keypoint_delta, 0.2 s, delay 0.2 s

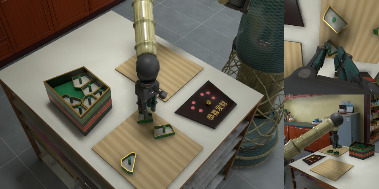R 18 948 783, 0 100 1, -78 1 -62, 28. Base. Camera 1049, 0 74 67, 100 0 0

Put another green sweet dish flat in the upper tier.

R502517500501501500501501500 B500500500
